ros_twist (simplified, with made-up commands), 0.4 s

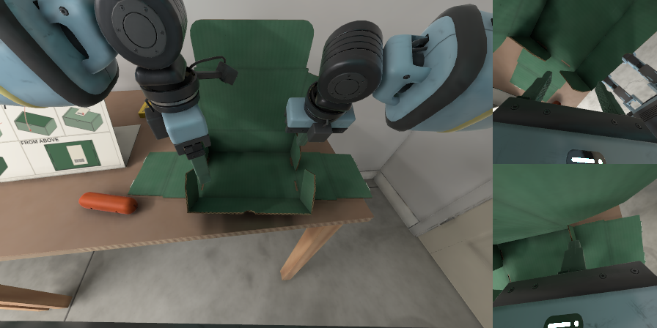R 543 -126 89, 38 0 -93, 1 -100 0, 0. L 447 96 124, 4 -2 -100, -90 -44 -2, 83. Base. Camera 214 1 371, 66 1 -75, 1 -100 0

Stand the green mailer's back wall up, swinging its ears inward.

right_twist: {linear: {x: 0.000, y: 0.000, z: 0.000}, angular: {x: 0.00, y: 0.00, z: 0.00}}
right_gripper: {position: 0.000}
left_twist: {linear: {x: -0.034, y: 0.031, z: -0.005}, angular: {x: 0.03, y: 0.05, z: -0.67}}
left_gripper: {position: 0.083}
cmd_vel: {linear: {x: 0.000, y: 0.000}, angular: {z: 0.000}}
